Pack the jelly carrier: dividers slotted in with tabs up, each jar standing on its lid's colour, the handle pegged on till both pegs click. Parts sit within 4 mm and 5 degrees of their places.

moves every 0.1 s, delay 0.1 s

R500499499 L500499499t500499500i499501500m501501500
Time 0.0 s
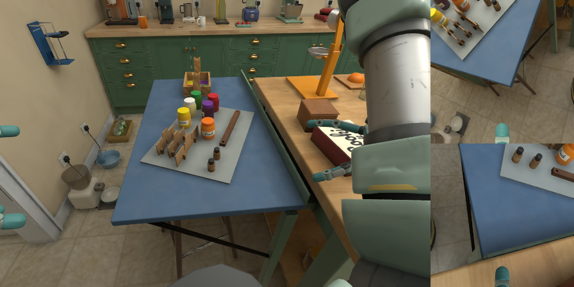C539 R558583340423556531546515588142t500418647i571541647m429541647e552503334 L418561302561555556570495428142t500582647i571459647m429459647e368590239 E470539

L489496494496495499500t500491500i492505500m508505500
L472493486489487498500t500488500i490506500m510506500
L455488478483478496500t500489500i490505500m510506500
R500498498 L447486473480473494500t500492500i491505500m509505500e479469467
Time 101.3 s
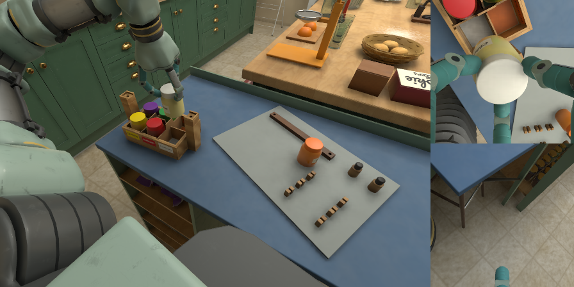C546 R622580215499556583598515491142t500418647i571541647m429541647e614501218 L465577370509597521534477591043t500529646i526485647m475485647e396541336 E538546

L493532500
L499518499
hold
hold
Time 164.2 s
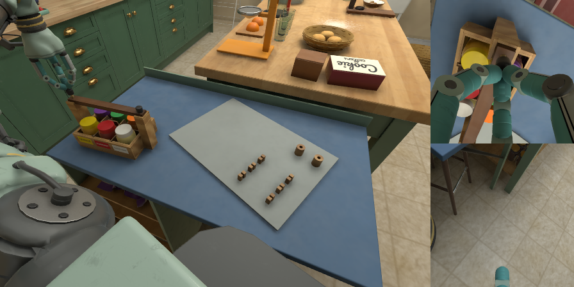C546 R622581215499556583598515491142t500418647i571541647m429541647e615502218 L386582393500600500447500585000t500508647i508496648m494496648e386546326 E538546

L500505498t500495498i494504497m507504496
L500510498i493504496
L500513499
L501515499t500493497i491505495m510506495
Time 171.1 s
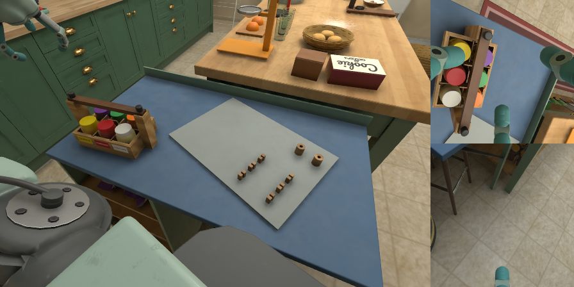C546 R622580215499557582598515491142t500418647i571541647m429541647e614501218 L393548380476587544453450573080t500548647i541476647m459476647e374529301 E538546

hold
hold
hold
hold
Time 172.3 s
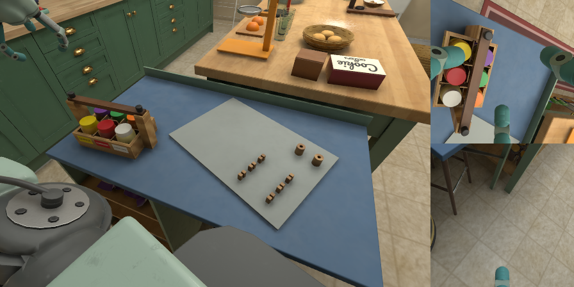C546 R622580215499556583598515491142t500418647i571541647m429541647e614501218 L393547380476587544453451573080t500548647i541476647m459476647e374529301 E538546

done
